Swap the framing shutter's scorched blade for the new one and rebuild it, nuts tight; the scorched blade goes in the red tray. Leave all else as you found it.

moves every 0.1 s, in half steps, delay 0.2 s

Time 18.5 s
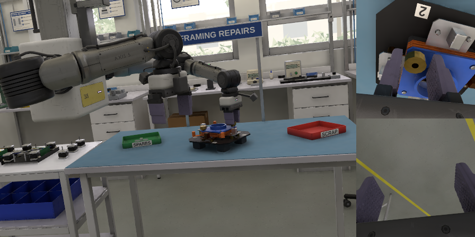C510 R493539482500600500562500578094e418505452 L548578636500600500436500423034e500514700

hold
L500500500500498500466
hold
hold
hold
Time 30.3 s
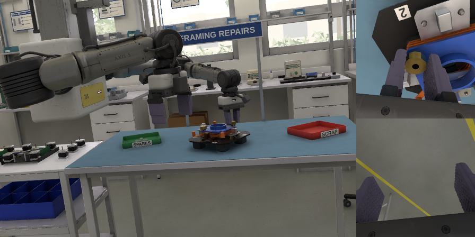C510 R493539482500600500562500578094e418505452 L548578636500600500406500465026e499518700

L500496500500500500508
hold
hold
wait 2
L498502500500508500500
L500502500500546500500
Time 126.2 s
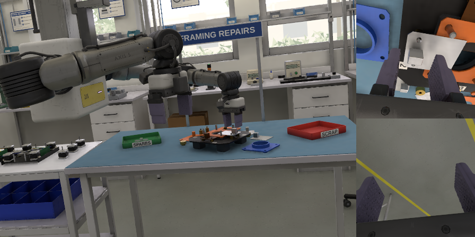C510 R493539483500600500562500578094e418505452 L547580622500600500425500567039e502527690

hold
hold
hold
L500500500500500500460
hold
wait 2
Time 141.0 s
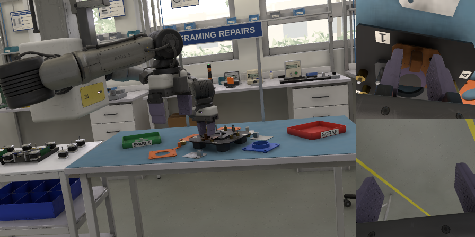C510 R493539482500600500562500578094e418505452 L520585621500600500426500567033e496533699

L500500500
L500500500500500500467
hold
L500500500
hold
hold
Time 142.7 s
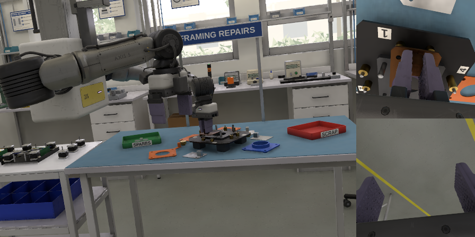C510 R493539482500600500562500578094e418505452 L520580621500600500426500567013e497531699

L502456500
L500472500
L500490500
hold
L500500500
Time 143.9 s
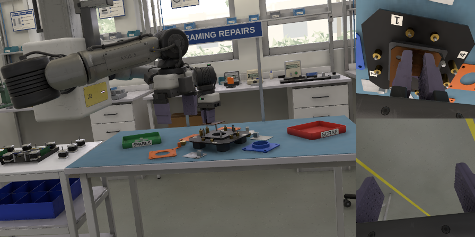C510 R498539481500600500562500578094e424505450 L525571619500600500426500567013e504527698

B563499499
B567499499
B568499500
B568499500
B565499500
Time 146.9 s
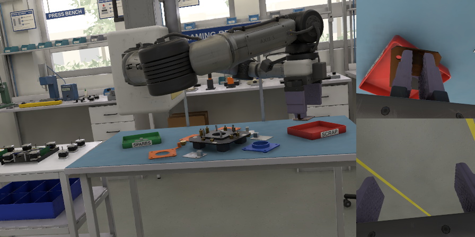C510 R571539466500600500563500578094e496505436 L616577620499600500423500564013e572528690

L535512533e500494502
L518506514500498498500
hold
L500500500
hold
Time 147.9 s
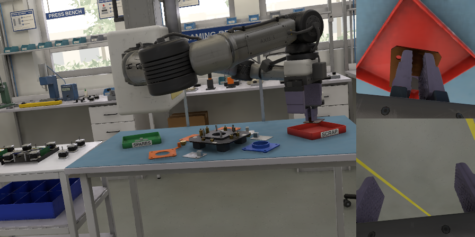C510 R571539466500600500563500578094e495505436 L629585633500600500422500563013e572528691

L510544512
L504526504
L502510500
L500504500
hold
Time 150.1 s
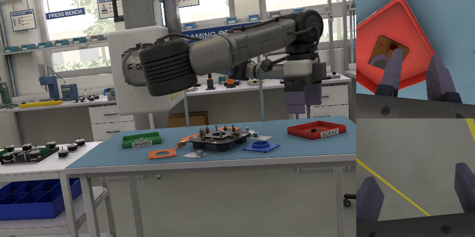C510 R571539466500600500563500578094e496505436 L618580631500600500404500527033e568528696

hold
L502500500500500502500
hold
hold
B498500500
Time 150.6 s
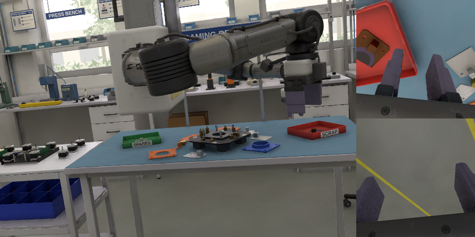C510 R571539466500600500563500578094e496505436 L611577628500600500400500508033e567528697

B494500501
B487500502
B479501503
B472501504
B465500505
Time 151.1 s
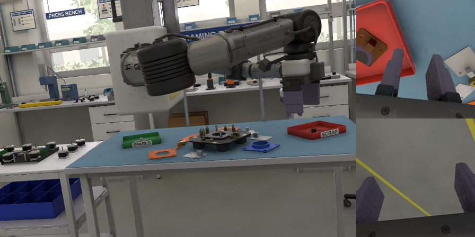C510 R569539467500600500562500578094e494505436 L609576629500600500400500508033e565528698

B458500506
B453501507
B447502508
B442502509
B438502509
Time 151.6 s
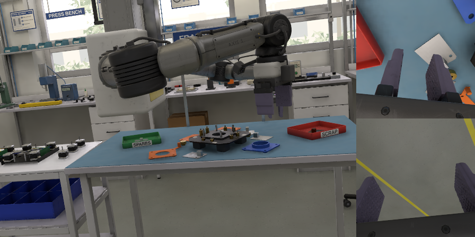C510 R552539473500600500561500579094e478505441 L590577635500600500400500506033e544528703

B434503510
B431504510
B429504511
B427505511
B426506511
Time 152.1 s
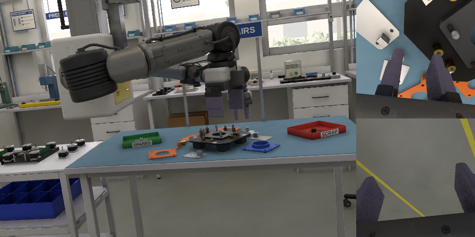C510 R524539483500600500558500581094e450505448 L555577647500600500400500502033e507528713

B425506511
B425507511
B427508511
B429508511
B432507511
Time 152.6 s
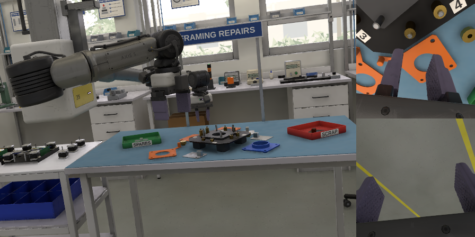C510 R490539495500600500555500584094e418505457 L515577660500600500400500498033e464528724

B434508510
B438509509
B443508508
B448507508
B453507507
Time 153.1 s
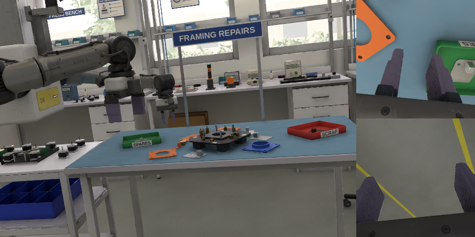C510 R458539506500600500552500586094e388505466 L477577672500600500400500495033e424528734

B459507506
B466506505
B472504505
B479503503
B486503502
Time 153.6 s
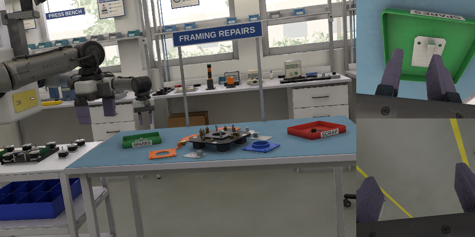C510 R437539514500600500550500587094e369505472 L452577680500600500400500492033e398528741

B493502501
hold
hold
hold
hold
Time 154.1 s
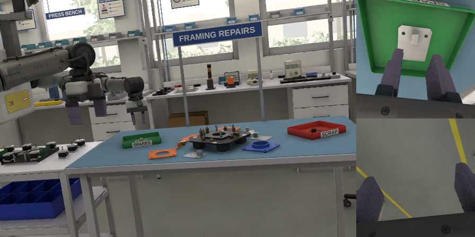C510 R432539516500600500549500587094e363505473 L445577682500600500400500491033e390528743

L500524494500496500500
L500548486500494500500
L498556484500494500500
L500544488500494500500
L500526494
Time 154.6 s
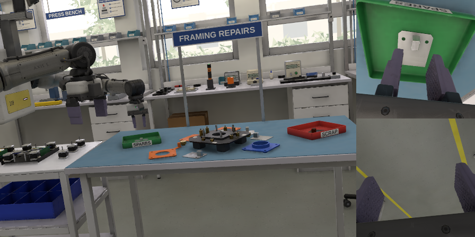C510 R432539516500600500549500587094e363505473 L446581681500600500401500489033e391530741

hold
hold
hold
L498520518
L497542534
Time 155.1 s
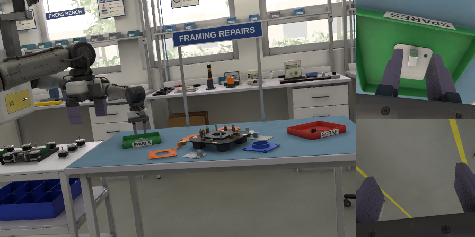C510 R432539516500600500549500587094e363505473 L445588679500600500401500487033e391534740

L495548530
L498538510
L500522500
hold
hold
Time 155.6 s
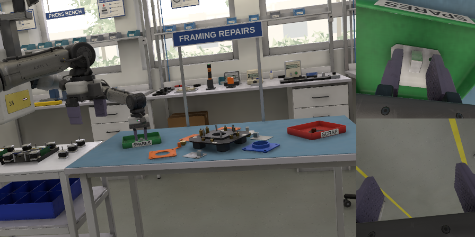C510 R432539516500600500549500587094e363505473 L445597684500600500401500487033e388536741

L500500502500500500467
hold
hold
hold
hold
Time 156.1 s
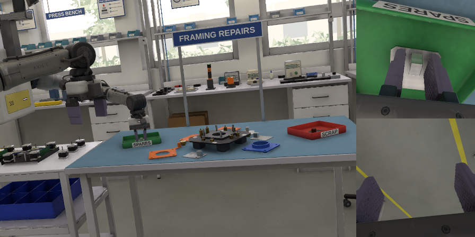C510 R432539516500600500549500587094e363505473 L445597684500600500401500487023e388537741

hold
L500498498
L500490500
L500480500
L502470500
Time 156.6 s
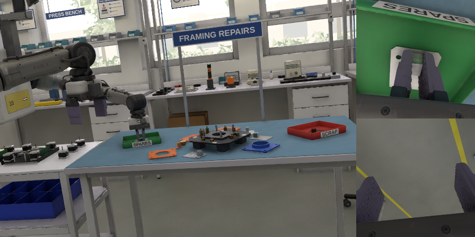C510 R432539516500600500549500587094e363505473 L445597684500600500401500487013e388537741

L502462500e504478506
L500454500
L500448500
L500444500
L500438500
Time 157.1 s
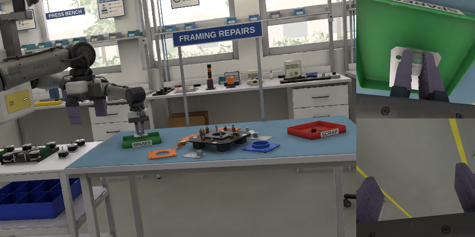C510 R432539516500600500549500587094e363505473 L445587684500600500401500487013e389533743

L500434500
L500436500
L500458500
hold
hold
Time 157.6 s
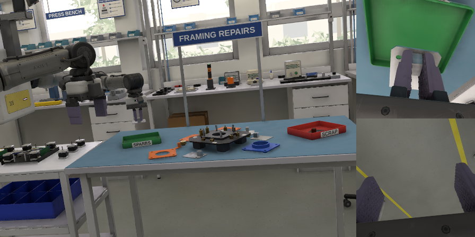C510 R432539516500600500549500587094e363505473 L445571684500600500401500487013e389527744

hold
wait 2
B503499499
B510498497
B522496494
B534494490
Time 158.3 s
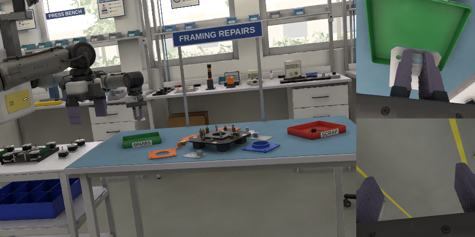C510 R432539516500600500549500587094e363505473 L445571684500600500401500487013e390526744

B544493487
B552492485
B559491483
B564490481
B568491480
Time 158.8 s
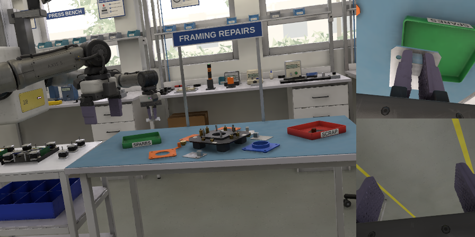C510 R446539508500600500552500585094e376505468 L466571675500600500400500490013e413526737

B568493480
B567494480
B563495482
B558496483
B550497486
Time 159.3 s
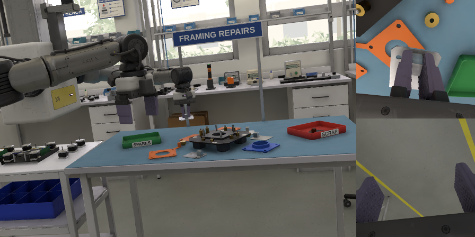C510 R473539493500600500558499581094e400505458 L505571659500600500400500497013e456526725

B540498488
B530499491
B518500494
hold
hold
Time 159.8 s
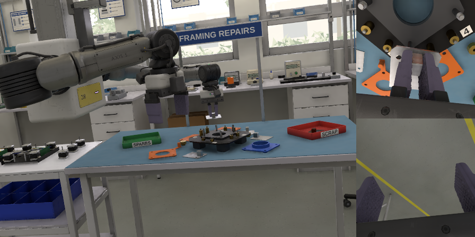C510 R492539483500600500562500578094e417505452 L531571647500600500400500503013e486526715

hold
hold
hold
hold
hold
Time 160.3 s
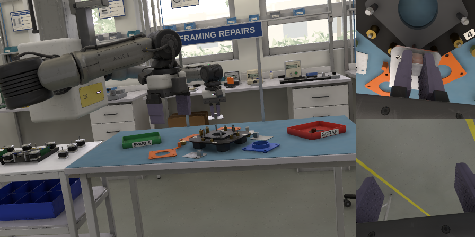C510 R492539483500600500562500578094e417505452 L532571646500600500400500503013e488526715

hold
hold
L489498476500520500500
L475498449500540500500
L462500425500558500500
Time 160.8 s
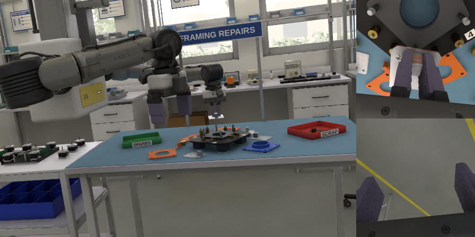C510 R493539483500600500562500578094e418505452 L533571646500600500400500503013e488526715

L456502413500568500500
L456510413500568500500
L462520421500562500500
L473526449500540500500
L487526476500520500500e506508484
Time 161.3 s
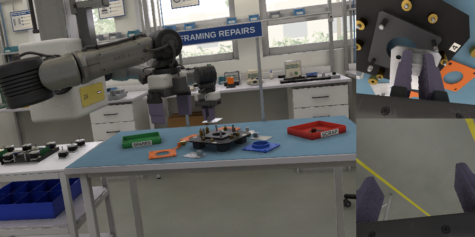C510 R493539483500600500562500578094e418505452 L523571628500600500414500551013e494529704

L496516494
L500506500
hold
hold
hold
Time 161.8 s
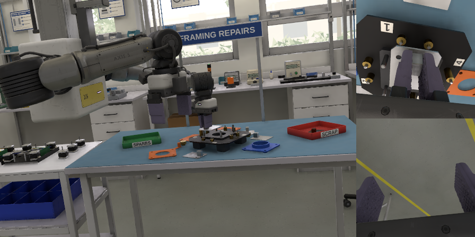C510 R493539483500600500562500578094e418505452 L520576621500600500425500567013e496531699

L502502502
L502506500
L500514500498500502500
L498522498
L500524500500500500500
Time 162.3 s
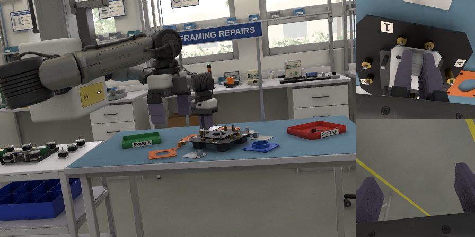C510 R493539483500600500562500578094e418505452 L520577621500600500425500566013e496531699

L500524500
L500520500
L500520500
L500518500
L500514500
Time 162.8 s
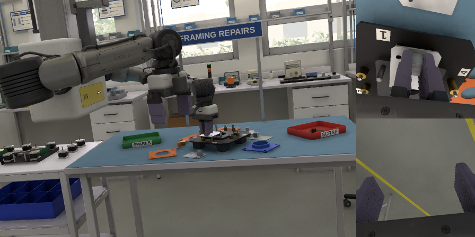C510 R493539483500600500562500578094e418505452 L520583621499600500425500567013e495534699

L500506500
L500502500
hold
hold
L500500500500500500514
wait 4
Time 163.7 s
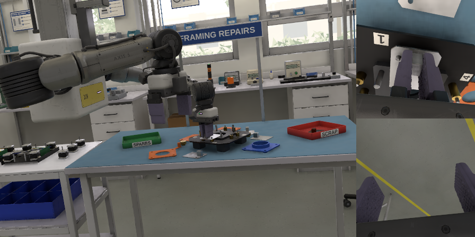C510 R493539483500600500562500578094e418505452 L520586621499600500425500567013e495536699

hold
L500484500500502500507
L500456500
L492444510500522500500
L475454525500558500500e495464530
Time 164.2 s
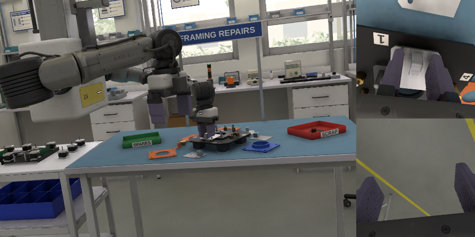C510 R493539483500600500562500578094e418505452 L520585621499600500426500567034e495535699

L459478539500586500500
L453500543500598500500
L453516541500602500500
L455524541500602500500
L455526541500602500500
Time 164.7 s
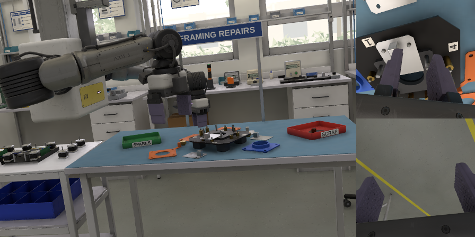C510 R493539483500600500562500578094e418505452 L513576628500600500471500596034e493528707

L455524543500602500500e471488539
L455524541500602500500e471484541
L455524541500600500500
L455524541500600500500
L455524541500602502500
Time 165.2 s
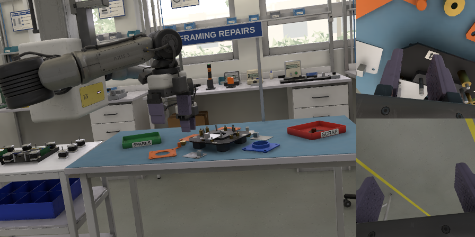C510 R493539483500600500562500578094e418505452 L501582639500600500559500581034e485526718

L461520535500590500500
L471516527500566500500
L484510518500540500500
L492504508500518500500
hold
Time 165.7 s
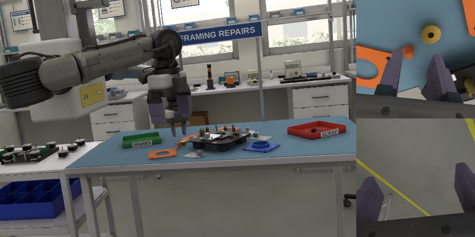C510 R493539483500600500562500578094e418505452 L491588648500600500599500514034e477525727

hold
hold
L502512486
L503526474
L503538472
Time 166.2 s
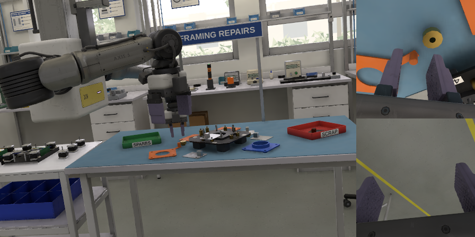C510 R493539483500600500562500578094e418505452 L490589649500600500600500506034e476525728

L500542480
L500536492e508514486
L500524498
L500512500
hold
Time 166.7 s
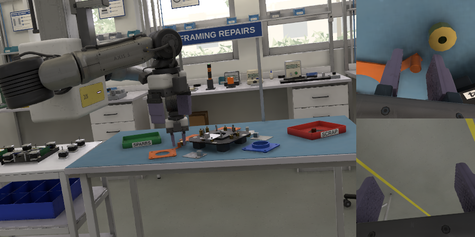C510 R493539483500600500562500578094e418505452 L490598644500600500600500506034e479530723

hold
L500498500500502500466
hold
hold
hold
hold
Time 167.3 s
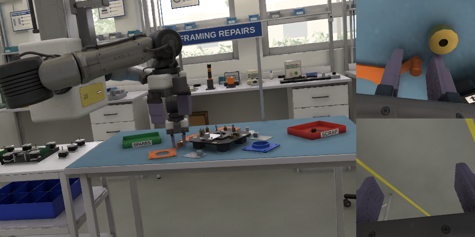C510 R493539483500600500562500578094e418505452 L490599644500600500600500505029e480531722

hold
hold
L500492500
L500484500
L502474500
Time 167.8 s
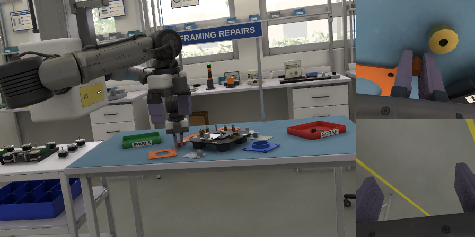C510 R493539483500600500562500578094e418505452 L490599644500600500600500505012e480531722

L502472500
L500480500
hold
hold
hold
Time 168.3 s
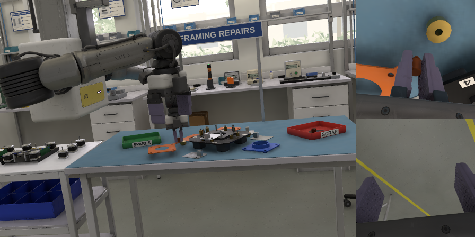C510 R493539483500600500562500578094e418505452 L490593644500600500600500505012e480528723

L502472500500488502500
L506444496500474502500
L516436492500448500500
L520444488500422500500
L522458484500406500500e514488490
L526470485500400500500
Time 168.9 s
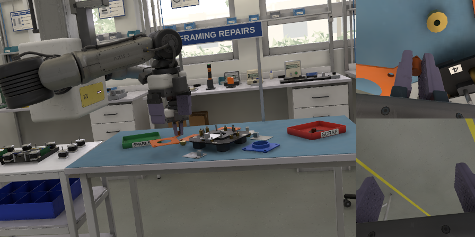C510 R493539483500600500562500578094e418505452 L491584643500600500597500524012e480525723

L526478485500396500500
L526480485500394500500
L526482483500396500500
L526482483500396500500e516502480
L526482485500396500500e514500484
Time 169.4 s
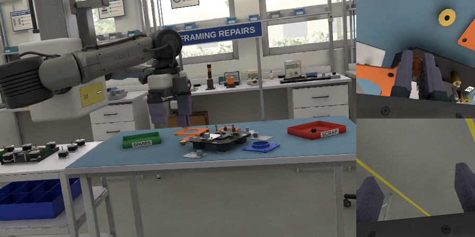C510 R493539483500600500562500578094e418505452 L498576639500600500540500591012e484525720

L526484485500394498500e514502482
L524494485500398498500e512508482
L522504486500408500500
L514516490500438500500
L506524496500470500500
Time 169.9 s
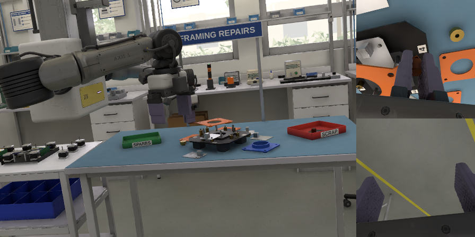C510 R493539483500600500562500578094e418505452 L505572635501600501450500586012e488526715

L502518498500490498500
L500508500
hold
L500500500500500500500
hold
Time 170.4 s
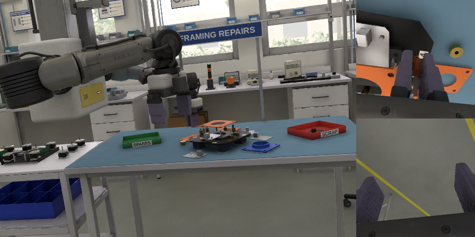C510 R493539483500600500562500578094e418505452 L507576634501600501426500568012e488529713

hold
L500502500
L500506500500498500500
L500514500
L500522500
L500526500
L500528500
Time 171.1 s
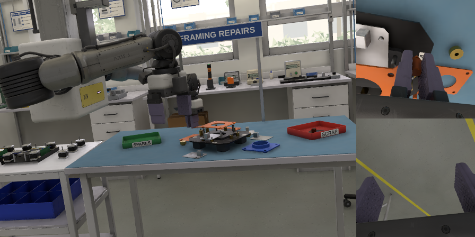C510 R493539483500600500562500578094e418505452 L507578634500600501426500567012e488530713

L500524500
L500520500
L500518500
L500516500
hold
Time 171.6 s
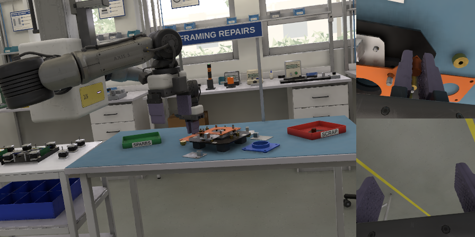C510 R493539483500600500562500578094e418505452 L507584634500600501426500567012e487533713

hold
L500502502
hold
L500502502500500500516
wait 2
L500502500
hold
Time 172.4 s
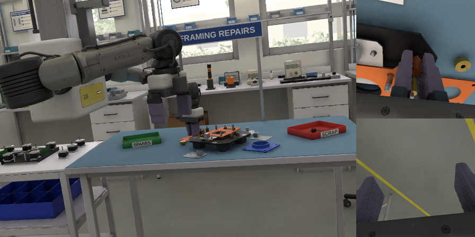C510 R493539483500600500562500578094e418505452 L507586634501600501426500567012e487534713

hold
L500494500500500500511
L500472500
L500452494
L503460462e529484469
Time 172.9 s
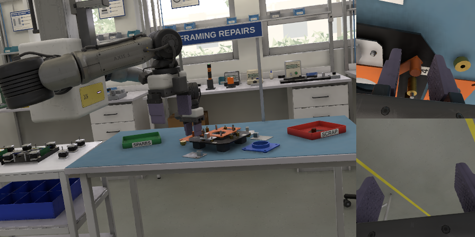C510 R493539483500600500562500578094e418505452 L507586634501600501426500567039e487534713

L502484424
L500510402500500502500
L500528400
L500538406
L500538412498500500500
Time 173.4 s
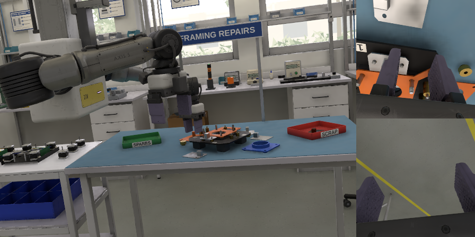C510 R493539482500600500562500578094e418505452 L507581618500600501426499567039e494533702

L500530428
L499520448
L501510476
L500502494
hold
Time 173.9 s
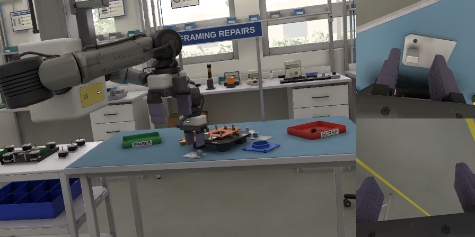C510 R493539482500600500562500578094e418505452 L507588600500600500426500567039e500541682

L500500500
L502502502
L508512510e500494508
L516522518
L518534518
L512538514
